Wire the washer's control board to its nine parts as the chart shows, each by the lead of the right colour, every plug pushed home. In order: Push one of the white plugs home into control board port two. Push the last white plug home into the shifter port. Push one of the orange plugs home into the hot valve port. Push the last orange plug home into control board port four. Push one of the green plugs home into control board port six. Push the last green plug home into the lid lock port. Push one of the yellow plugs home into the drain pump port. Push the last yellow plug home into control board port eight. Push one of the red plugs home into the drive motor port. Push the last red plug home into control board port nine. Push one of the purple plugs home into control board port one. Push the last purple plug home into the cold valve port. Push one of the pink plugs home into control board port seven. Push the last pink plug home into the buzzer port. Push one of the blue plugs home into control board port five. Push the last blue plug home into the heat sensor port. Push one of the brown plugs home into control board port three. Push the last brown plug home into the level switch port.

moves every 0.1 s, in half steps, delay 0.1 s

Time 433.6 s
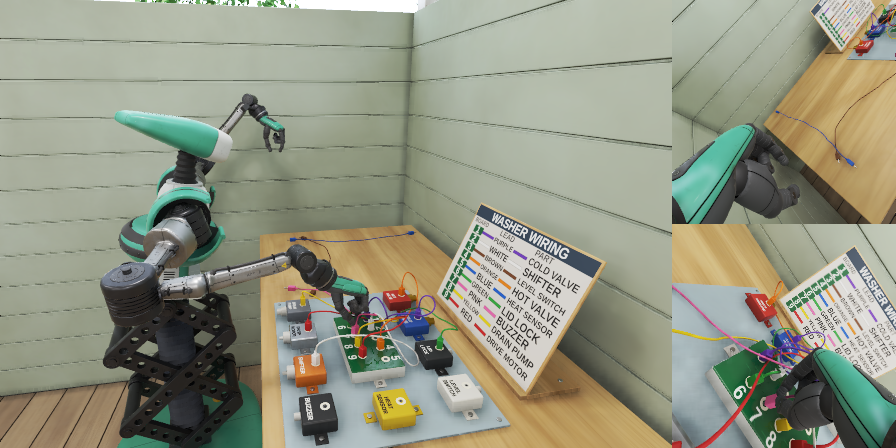C518 R511628456518598490585490552000t513544622i516556625m506544569r490540561l479540555e406588414 L437552660500600500402500520016t515475624i516432625m507457574r490460565l479461560e358565661

R504536493t503506498i502489496m500500497r500501498
R503536495t503508498i502488496m500500497l500501498
Rm500500497r500501498l500501498
Rt503506498i502489496r500501498
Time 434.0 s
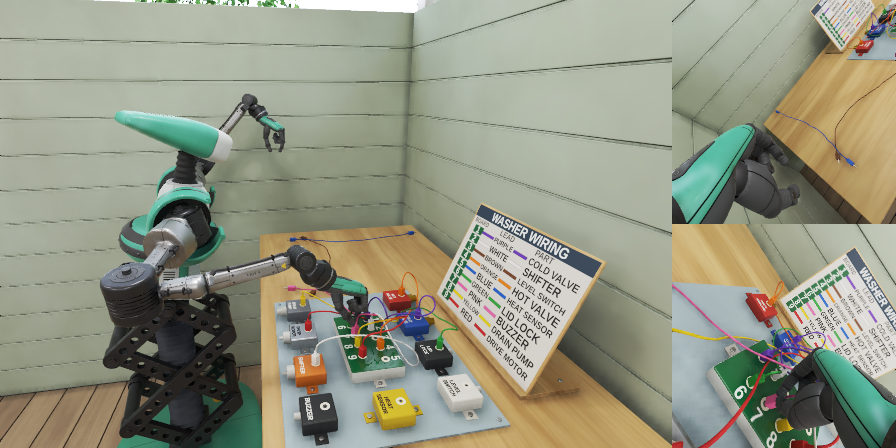C518 R511628456518598489585490552000t513544622i516555625m506544565r490542558l478541553e406588414 L437552660500600500402500520016t515475624i516432625m507457574r490460565l479461560e358565661

Rt503505499i502491497m500501498r500501498l500501498
Rt502503499i501493497m500501498r499501498
Rt502502500i501494498m500501499
R503526496500500508500t502500500i500496498m500500501r499500500l500499501
R502508498500502512500t502494502i500501500m500501503r500500503l501498503
R502498500497502514500t502487502i499507500m500499505r500499504l501498506
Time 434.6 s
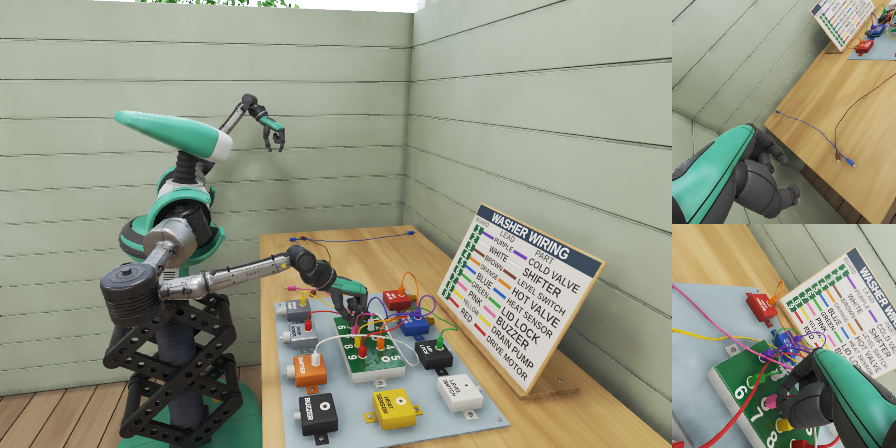C518 R511628456516598489585491552000t513544622i516556625m506545564r489542557l478541552e407587414 L437552660500600500402500520016t515475624i516432625m507457574r490460565l479461560e358565661

R504496501496502511500t502486502i499509500m500499508r501498507l501498506
R502494500496502509500t501487502i499510501l500499505
R504486501496500507500t500493501i499505501m500499505r500499504
R502486498496500507500t500498500i500501500m500500502
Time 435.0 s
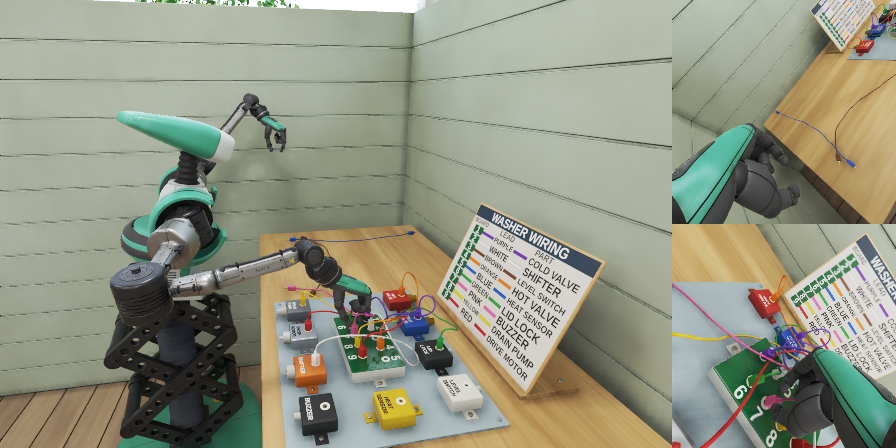C518 R511627456508599487586499550010t515529624i515565625m507544572r490540564l479539558e411586414 L438552660500600500402500520016t515475624i516432625m507457574r490460565l479461560e359565661

R502492498m500500502r500500502
Rt500501500
Rr500500501
hold
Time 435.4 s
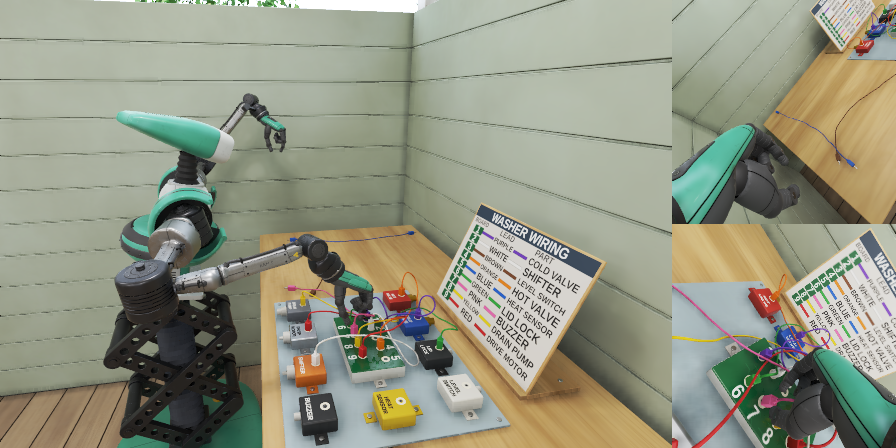C518 R512626456506599485586502551011t515528625i515565625m507544575r490540566l478539559e413585414 L438552660500600500402500520016t515475624i516432625m507457574r490460565l479461560e358565661

R500500500498500498500t500503500i500499500
R500500500499498494500t500506500i500497501
R498500500502498488500
R498500498504498489500t500505500i500495500
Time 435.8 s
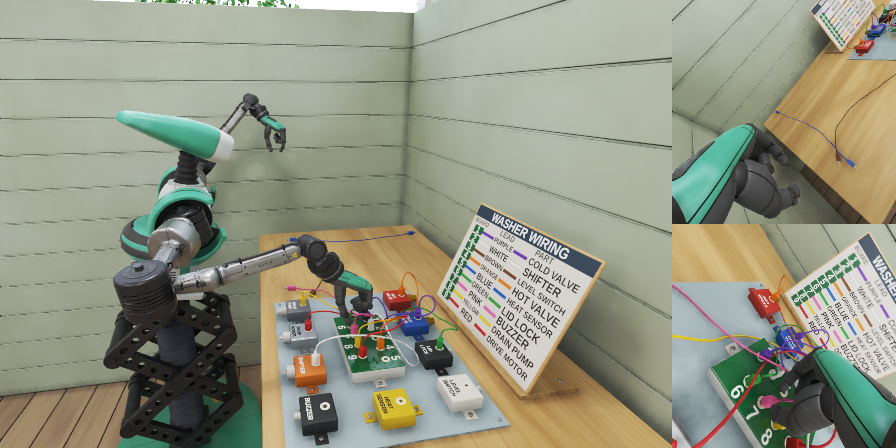C518 R512625456510598486586499551005t515533625i515563626m507544575r490540566l478539559e411586414 L438552660500600500402500520016t515475624i516432625m507457574r490460565l479461560e358565661

R498500498504498491500t500505500i501493500
R498500500504498493500t500508497i501490497m500500499r500500499
R498502500504498493500t499502500i500497500r500500501
Rr500500501
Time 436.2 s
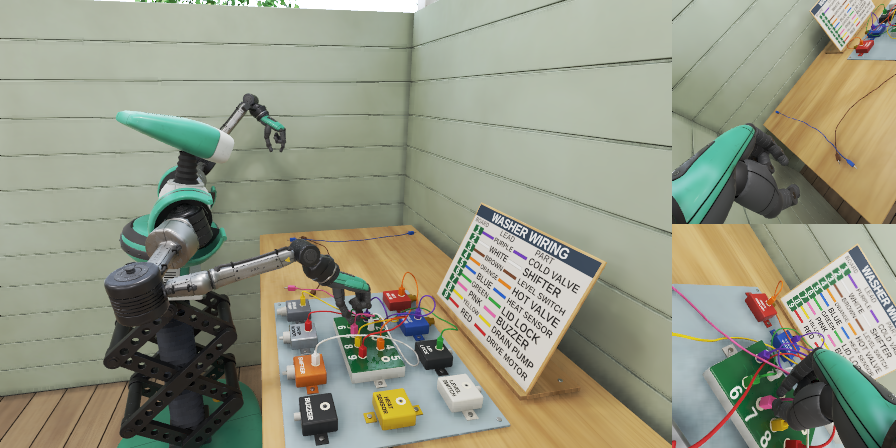C518 R512626456516598488585492552000t515539623i516555625m507544574r490540566l478539559e407587414 L438552660500600500402500520016t515475624i516432625m507457574r490460565l479461560e358565661

R500504498t500501500i500498500r499500500
R500508500t501508497i502491497m500500498r500500497l501500499
R500512498t501500500i500500499m500500501r500500499l501500501
R498516498i500502500e498506500
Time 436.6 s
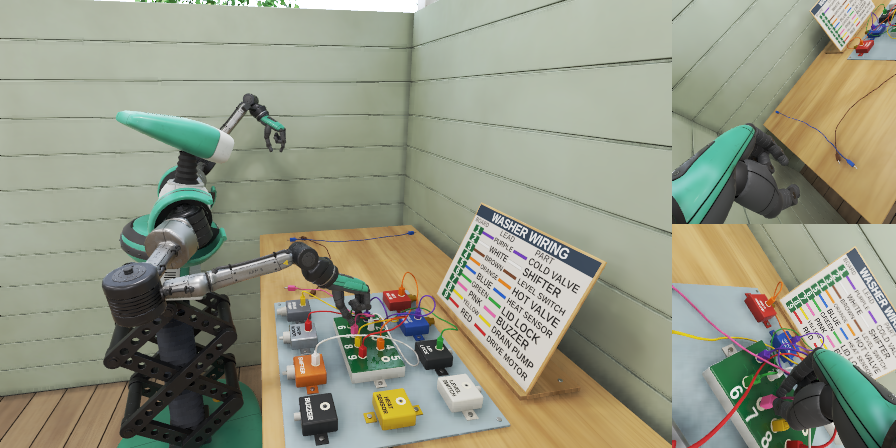C518 R512626456517598489585491552000t515539624i517555625m507544573r490540565l479539559e407587414 L438552660500600500402500520016t515475624i516432625m507457574r490460565l479461560e358565661

R498524498t500498501r500500501l500500501e498506500
R500528498e498504500
R498532498t501504499i500496499m500500499l500500499e498502500
R498532498t502508497i501491497m500500497r500500497l500500497
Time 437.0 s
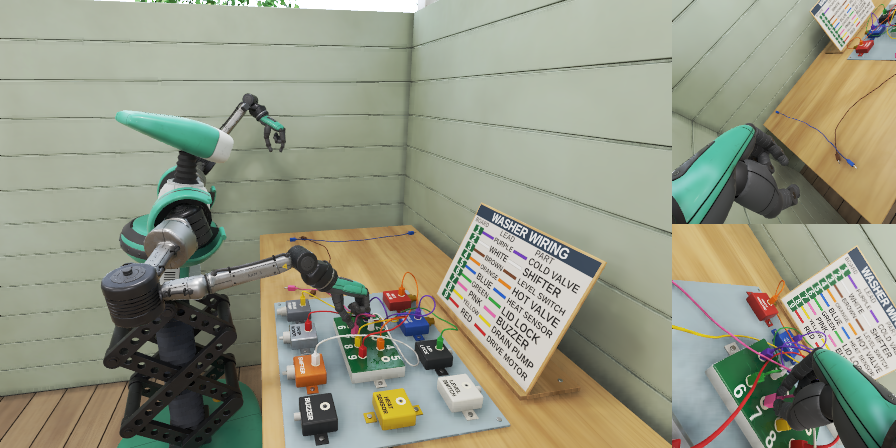C518 R511629456518598489585491552000t513539624i516557625m507544575r490540566l479539560e406588414 L437552660500600500402500520016t515475624i516432625m507457574r490460565l479461560e358565661

R501526496t503509497i502490497l501500497
Rm500500497r500500497
R503524495t503510497i502489496m500500497r500500497l501501497
R505524497t503511497i502488496m500500497
R504524499m500500497r500500497
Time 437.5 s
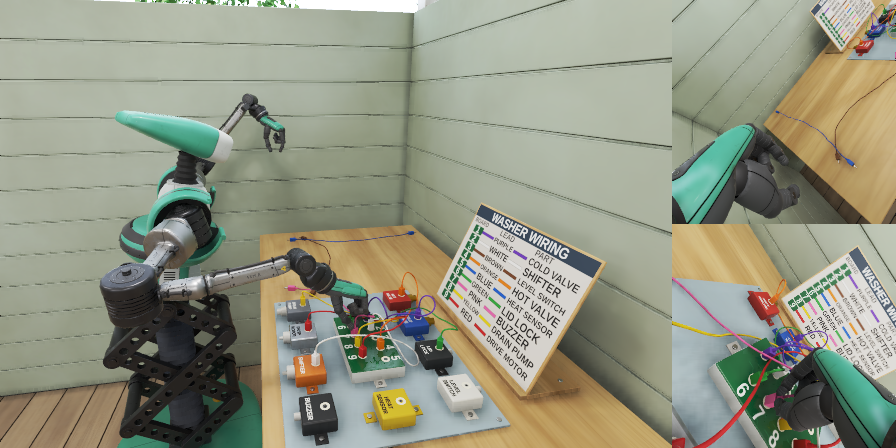C518 R511629456518598489585490552000t513540623i516556625m507544570r490540562l479540556e406588414 L437552660500600500402500520016t515475624i516432625m507457574r490460565l479461560e358565661

R502524498m500500497r500501497l500500498
R500526500
R500526498t503509497i501491496m500500497r500501497l500500498
R501526496t503508498i501492497m500500497l500501498
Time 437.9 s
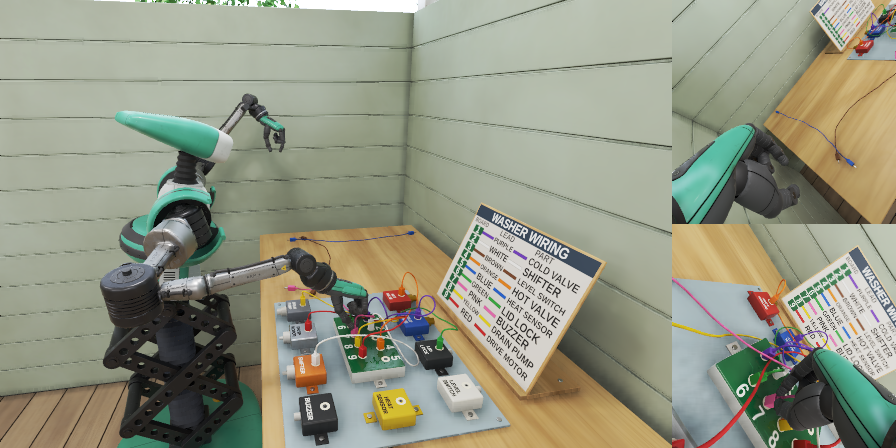C518 R511629456518598489585490552000t513540624i516556625m507544567r490541558l479540553e406588414 L437552660500600500402500520016t515475624i516432625m507457574r490460565l479461560e358565661

R501524494501500504500t503507498i501493497r500501498
R503524496t503508498i501491497m500501497
R503524496t503509497i502490497r499502499l500501499
Rt503510497i502489496
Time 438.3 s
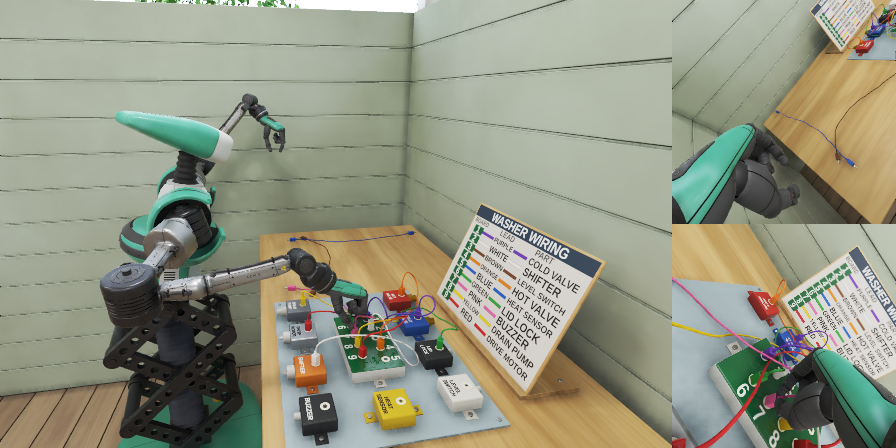C518 R511629456518598489585490552000t513540623i516556625m507545564r490542556l478541551e406588414 L437552660500600500402500520016t515475624i516432625m507457574r490460565l479461560e358565661

hold
R503520496499500506500t503508498i501491497m500500501r500500501l500500501
R503512496496500511500t502499499i500499499m500498503r500498503
R502502498493500513500t502489501i499509500m500499506r500498505l501498505
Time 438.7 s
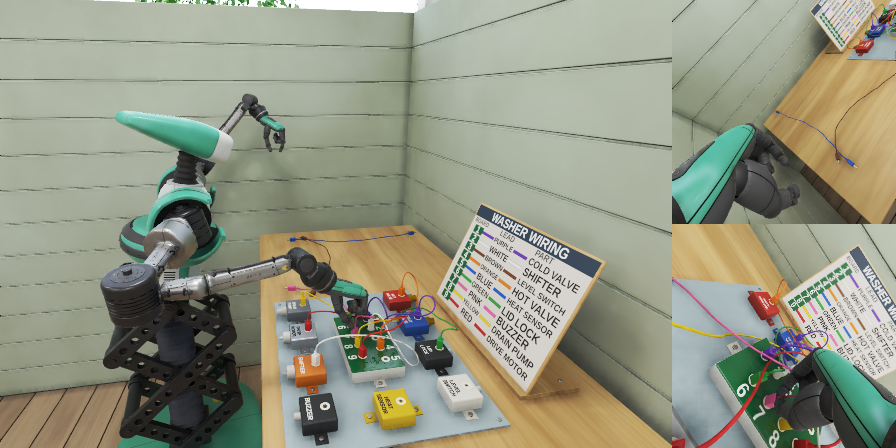C518 R511629456516598488585493552000t513539623i516556625m507545564r490542557l478542552e407587414 L437552660500600500402500520016t515475624i516432625m507457574r490460565l479461560e358565661

R502492500493500515500t502486501i499512500m500499506r500498508l501498507
R500486502494500511500t502485502i499513501r500499507l501498506
Rt500492501l500499504
R498494502t500498500i500502500m499500502r500500502
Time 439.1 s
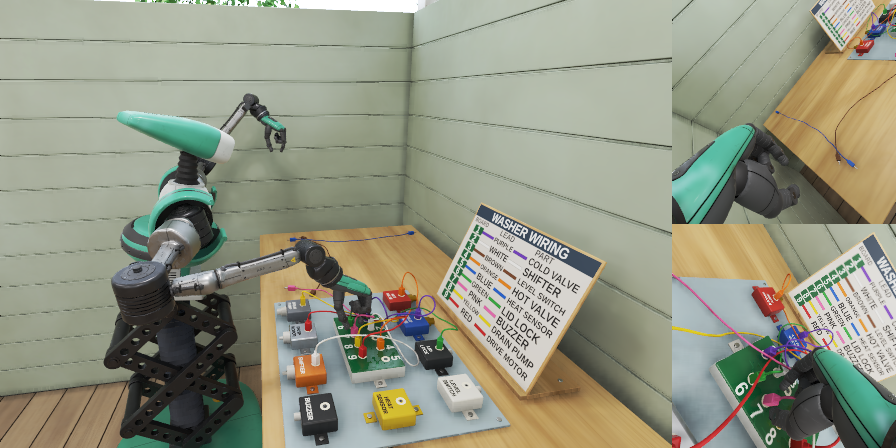C518 R511628456509598484585501553017t515525625i515569625m507544570r490540565l479539559e411586414 L438552660500600500402500520016t515475624i516432625m507457574r490460565l479461560e359565661

Ri500499500
Rm500500502
Rm500500502
Rm500500502
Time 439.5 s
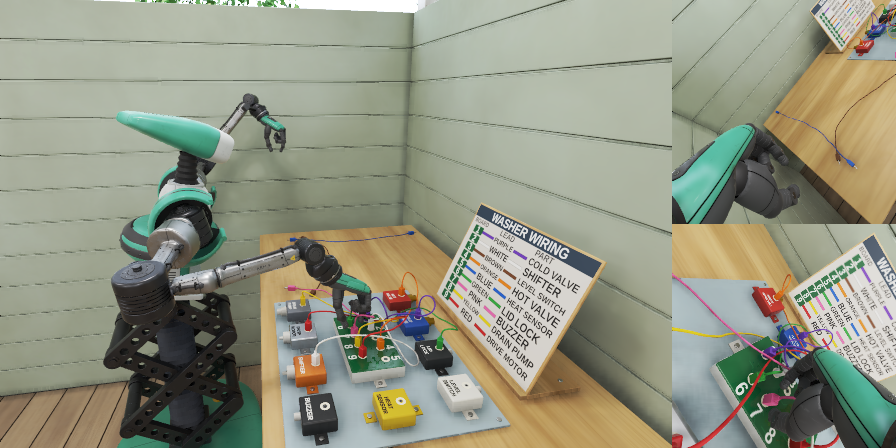C518 R511627456509598484585501553016t515525624i515569625m506544572r490540566l478539559e411586414 L438552660500600500402500520016t515475624i516432625m507457574r490460565l479461560e359565661

R500494502m500500502
R497482504m500500502
R497464505502498498500
R494444509502496498500
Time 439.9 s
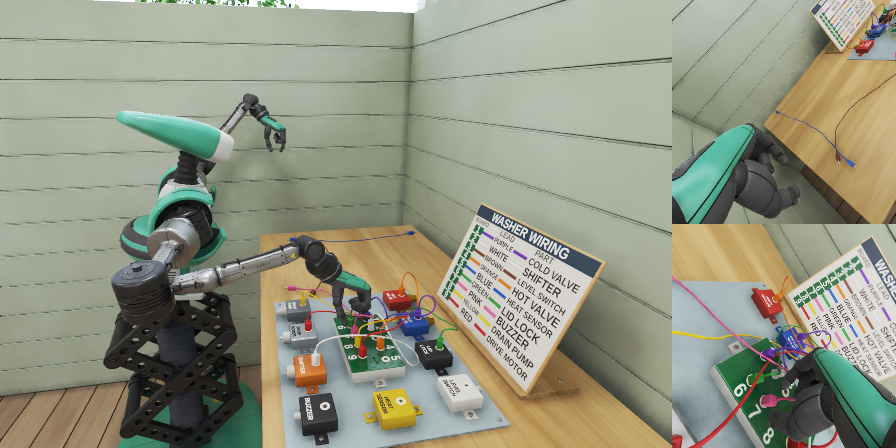C518 R511624456509598485585500553016t515525624i515568625m506543574r490540566l478539559e411586414 L438552660500600500402500520016t515475624i516432625m507457574r490460565l479461560e359565661

R491432516504486503500e512502500
R488432526507474506500e522504502
R485446542514464511500
R477464563519458516500
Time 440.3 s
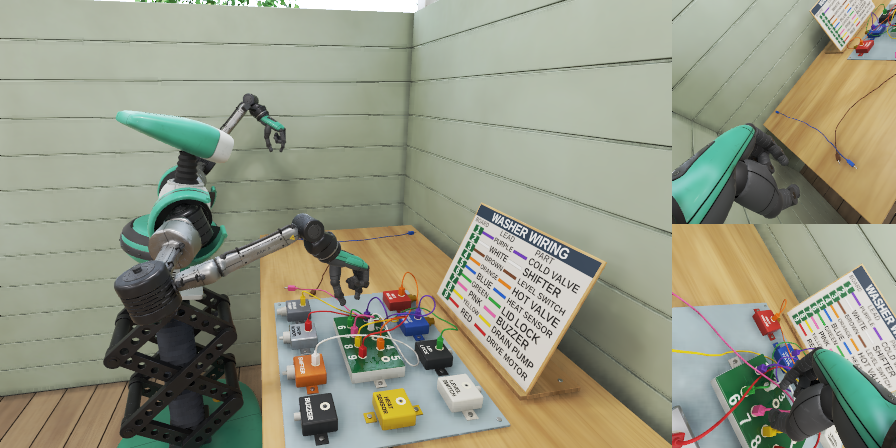C518 R508611462508599491575500566016t515525624i515568625m506543574r490540566l478539559e415586414 L438552660500600500402500520016t515475624i516432625m507457574r490460565l479461560e358565661

R470480588522454523500
R463490609523454527500
R459498622522456533500
R457502628521460535500
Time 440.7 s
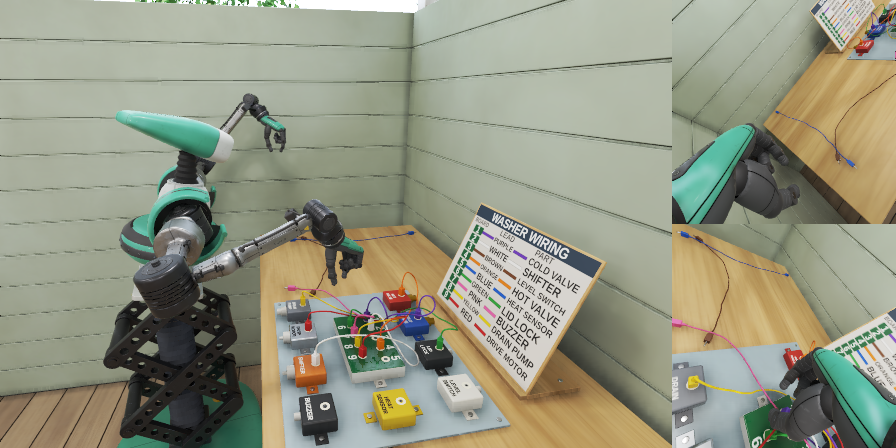C518 R500608483490599505551500586016t515525624i515568625m506543574r490540566l478539559e426582416 L438552660500600500402500520016t515475624i516432625m507457574r490460565l479461560e358565661

R457504630519464537500
R457506628517468538500
R459520622515470538500
R462540615512472539500
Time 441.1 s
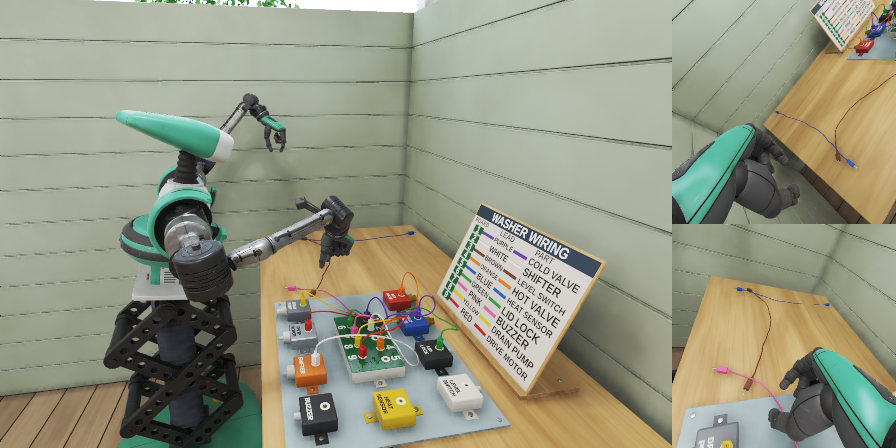C518 R490610508463592511529501596016t515525624i515568625m506543574r490540566l478539559e442577423 L438552660500600500402500520016t515475624i516432625m507457574r490460565l479461560e358565661

R465566599510476539500e577492551
R469588583508478538500e572500556
R469594561507480534500
R467590542504484529500
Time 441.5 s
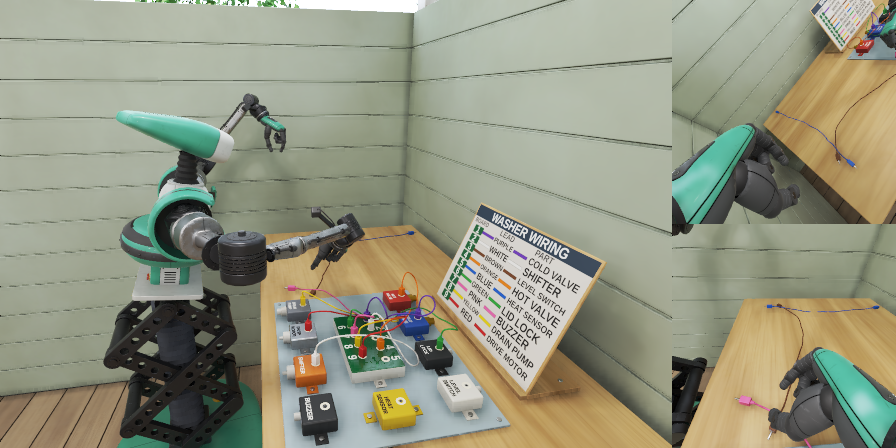C518 R482624525439579507512500599016t515525624i515568625m506543574r490540566l478539559e457577434 L438552660500600500402500520016t515475624i516432625m507457574r490460565l479461560e358565661

R469570522504488521500
R476548509503492515500
R485526503
hold
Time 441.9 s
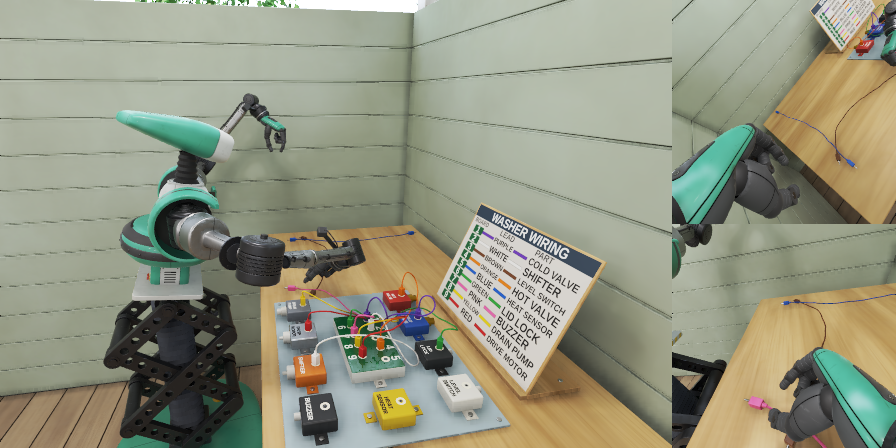C518 R477635528429571504506500600016t515525624i515568625m506543574r490540566l478539559e462581439 L438552660500600500402500520016t515475624i516432625m507457574r490460565l479461560e358565661

R498502500500500500500
hold
hold
R492502500498502498500
R484506501499502496500
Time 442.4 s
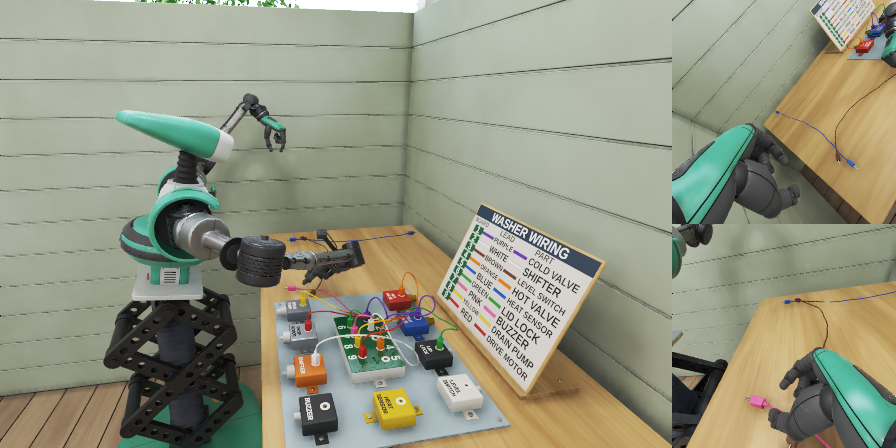C518 R476635528430571504506500600016t515525624i515568625m506543574r490540566l478539559e461581438 L438552660500600500402500520016t515475624i516432625m507457574r490460565l479461560e358565661

R469510502500504492500
R460516504498504489500
R459520502498504489500
R465522503500504492500
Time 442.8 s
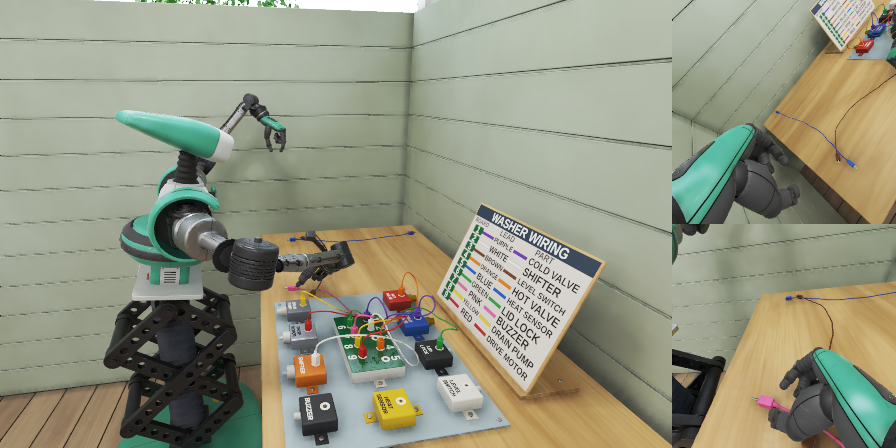C518 R470638529434575505508501600016t515525624i515568625m506543574r490540566l478539559e457581434 L438552660500600500402500520016t515475624i516432625m507457574r490460565l479461560e358565661

R475524501
R485522501
R494516501
R498510502
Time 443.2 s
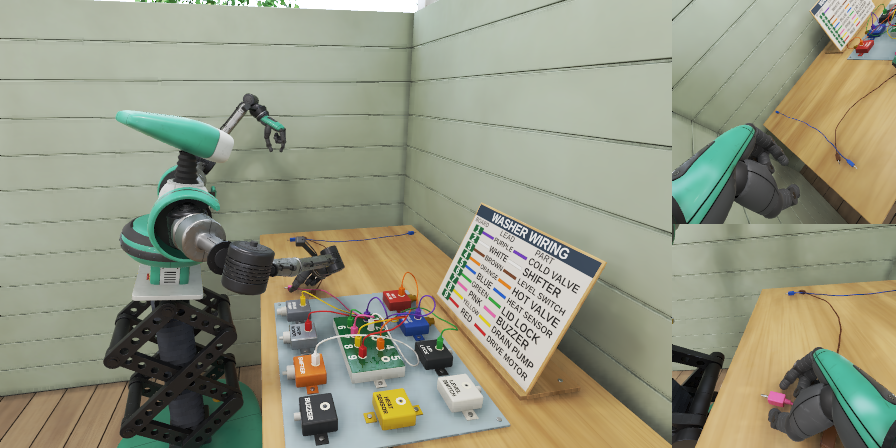C518 R466643529436576506510500600016t515525624i515568625m506543574r490540566l478539559e456582433 L438552660500600500402500520016t515475624i516432625m507457574r490460565l479461560e358565661

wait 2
R498502498
hold
R498502500t499500500
Rt499505500i500495500
hold
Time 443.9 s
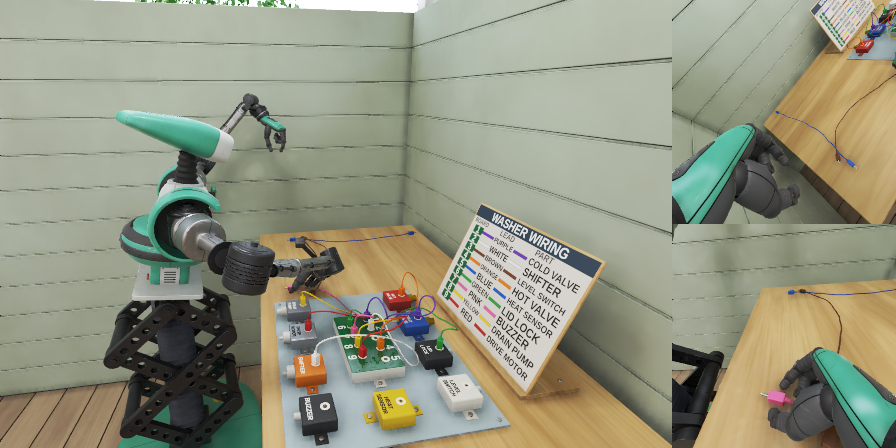C518 R466643529436577506510500600015t516526624i515568625m506543574r490540566l478539559e456582433 L438552660500600500402500520016t515475624i516432625m507457574r490460565l479461560e358565661

R496502499i500495500
Rt499505500i500494500
Rt499504500i500494500
Rt499505500i500494500
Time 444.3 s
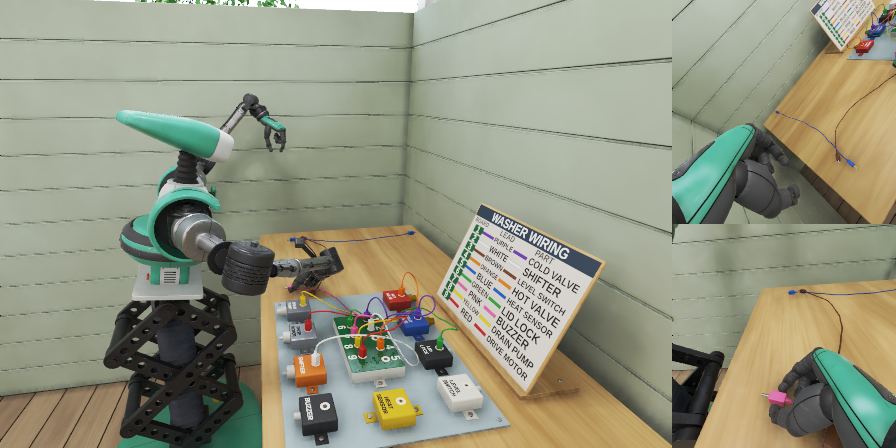C518 R466643529436577506510500600006t516531625i516562626m506543574r490540566l478539559e456583433 L438552660500600500402500520016t515475624i516432625m507457574r490460565l479461560e358565661

Rt499505500i501493500
Rt499505500i501493500
Rt499505498i501494498
R498502500t500511496i502489495m500500497r500501498l501500498
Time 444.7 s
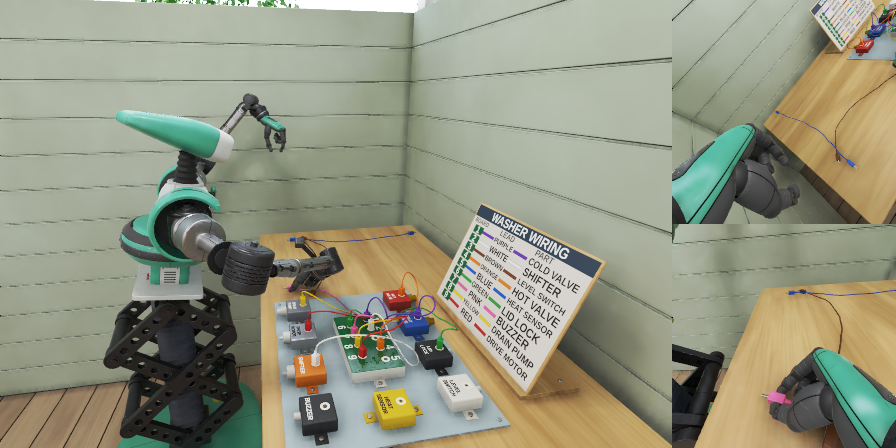C518 R466643529436576506510500600003t516533625i516558627m506543574r490540566l478539559e456582433 L438552660500600500402500520016t515475624i516432625m507457574r490460565l479461560e358565661

Rt501517493i503483492r500500497
R500500500t501518493m500500497l501501497
R500492500498500498500t500516495i502486495m500500497r500500497
R502480498499500496500t500510497i501491497m500500497r500500497l501501498
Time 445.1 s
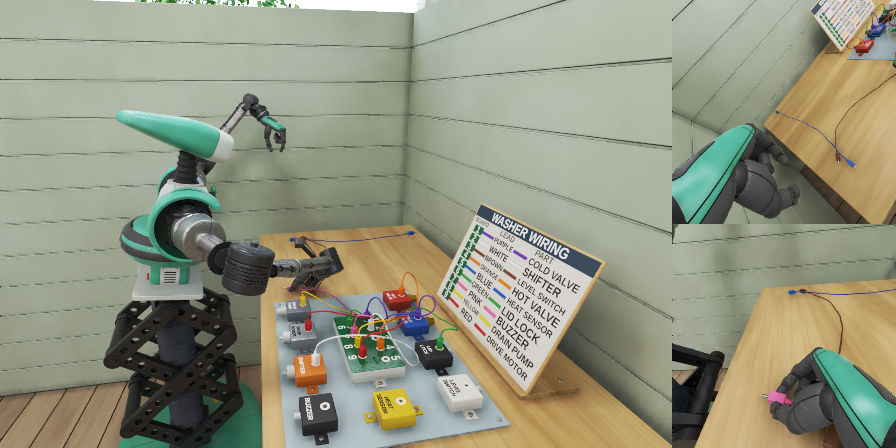C518 R466643529436577506510501600001t516534624i517558625m506544571r490540563l479540556e456582433 L438552660500600500402500520016t515475624i516432625m507457574r490460565l479461560e358565661

R502458488499500494500t500508498i501492498m500500497l500500498
R507438475500500492500m500500497r500500497l500500498
R519418457500498492500m500500497l500500498
R532408443500498492500t501510497i501489496m500500497r500501497l500501498
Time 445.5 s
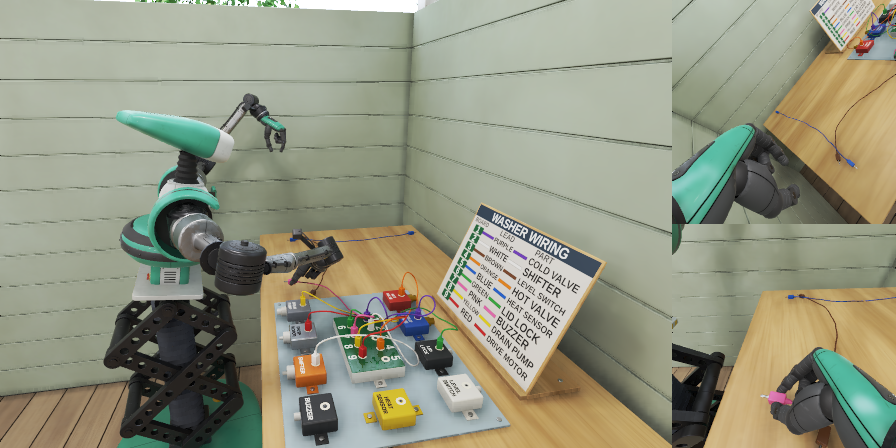C518 R468632524440580505509500600002t516534624i516558626m506544567r490540559l479540554e451580429 L438552660500600500402500520016t515475624i516432625m507457574r490460565l479461560e358565661

R550404435500498492500t501512497i501488496m500500497l500501498
R565406434498500491500t502514496i502486495r500501498l500501498
R573410431498498489500t502516495i503485494m500501498r500501498
R574414429498498489500t502517494i503483493l500501499
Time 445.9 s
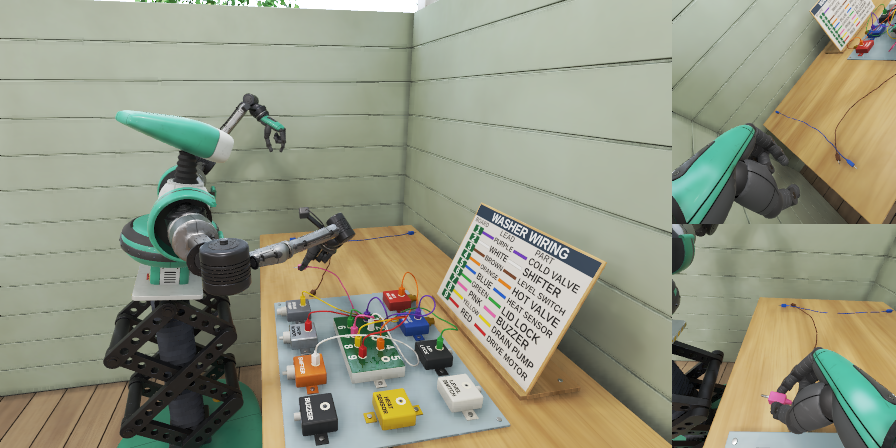C518 R480613511446584505509500600002t516534624i516558626m507544564r490541557l478541552e447578426 L438552660500600500402500520016t515475624i516432625m507457574r490460565l479461560e358565661

R566430418499498485500t502518494r500501499
R557450403498498481500m500500499r499502499
R542474384497498477500
R532488372495498474500
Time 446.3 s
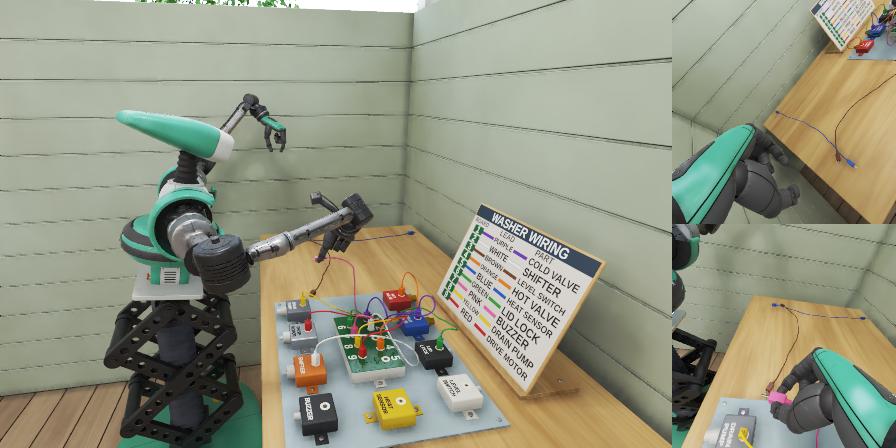C518 R492603492458590504508500600002t516534624i516558626m507545563r490543556l478542551e444577424 L438552660500600500402500520016t515475624i516432625m507457574r490460565l479461560e358565661

R527498367495500473500
R527500367496500471500
R526502364496498471500e459514481
R526500364496498471500e468518487 Le505504503
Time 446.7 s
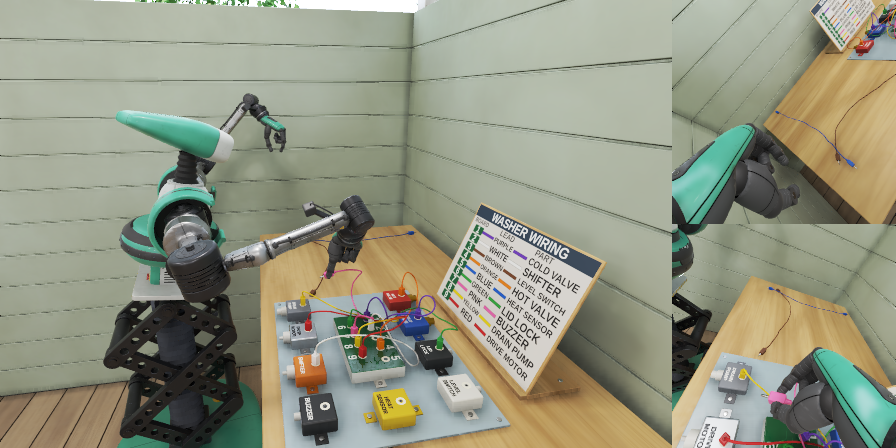C518 R499603466477597502508500600002t516534624i516558626m507545563r489543556l478542551e434578419 L438552660500600500402500520016t515475624i516432625m507457574r490460565l479461560e358565661

R526502364495498473500
R527498367496498471500
R524502364495500473500
R523502366496500471500
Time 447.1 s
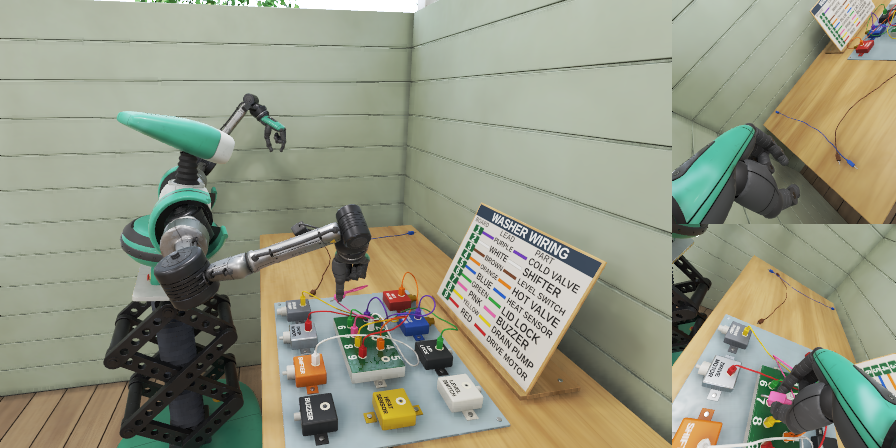C518 R505603439496600501508500600002t516534624i516558626m507545563r489543556l478542551e430580417 L438552660500600500402500520016t515475624i516432625m507457574r490460565l479461560e359565661

R519508369496500471500
R510516373494498468500
R487532385495498466500e465522491 Le500500502
R464548397495500464500
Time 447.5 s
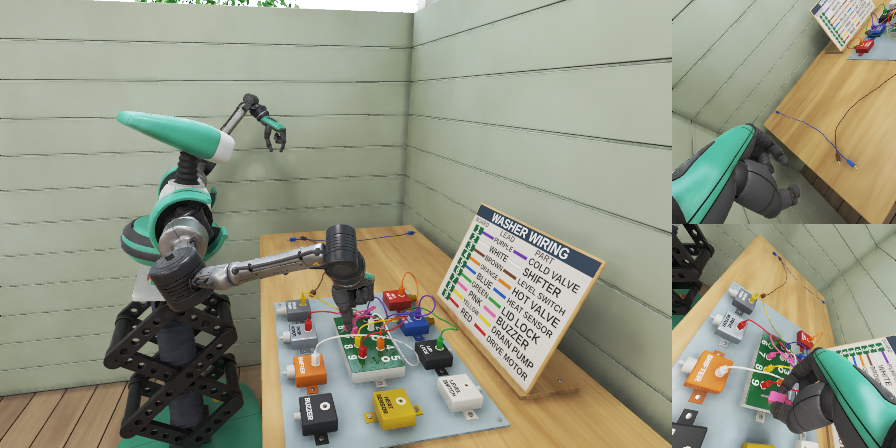C518 R507606413517598499508500600002t516534624i516558626m507545563r489543556l478542551e427582416 L438552660500600500402500520016t515475624i516432625m507457574r490460565l479461560e359566661

R446566415495500464500t503515495i503486495
R438576432495500466500t502510497i501491497
R452570455495500474500t502508498i501492498
R471560474497500485500
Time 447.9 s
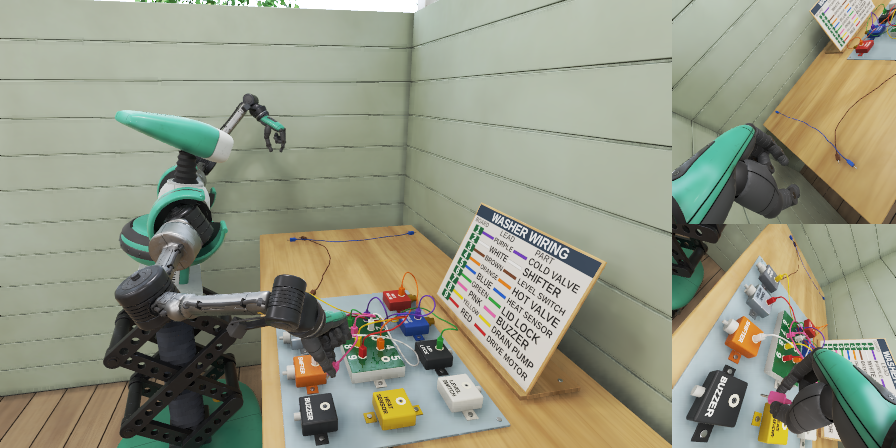C518 R498619399539592497508500600002t517534625i516558626m507545563r489543556l478542551e410591414 L438552660500600500402500520016t515475624i516432625m507457574r490460565l479461560e359565662

R488544487499500494500t501509497i501491497
R497528495t501508498m500500501r500500501
R500514500
hold
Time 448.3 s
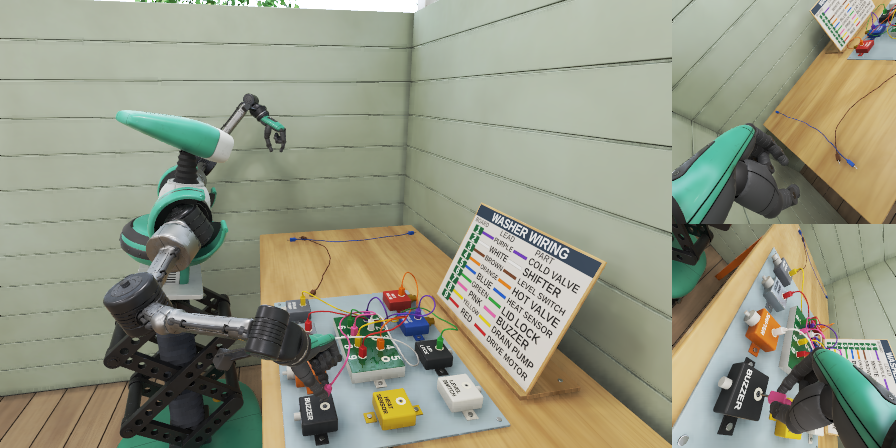C518 R496626397542591496508500600003t517534625i516558626m507545563r490543556l478542551e407593415 L438552660500600500402500520016t515475624i516432625m507457574r490460565l479461560e359565662

hold
R500498500
hold
R502502500498498500500
R507506504496498499500
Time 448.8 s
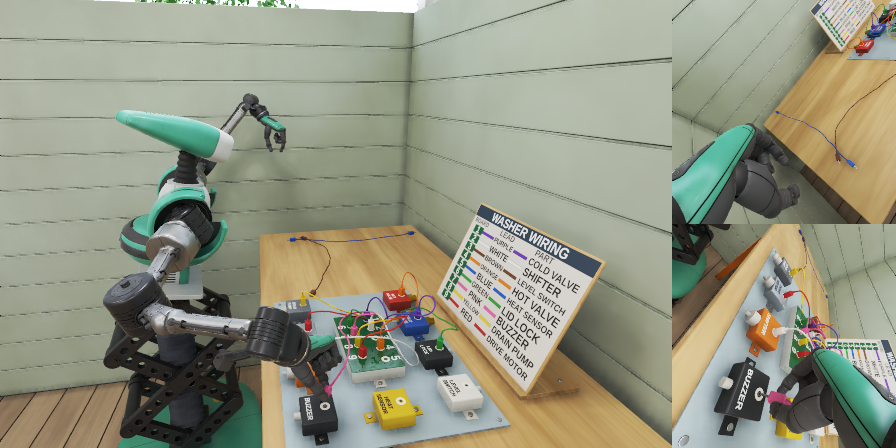C518 R497626397542591496507501600003t517534625i516558626m507545563r490543557l478542551e407593414 L438552660500600500402500520016t515475624i516432625m507457574r490460565l479461560e359565662

R509510506496498501500
R505508505
R504506503
R504506503
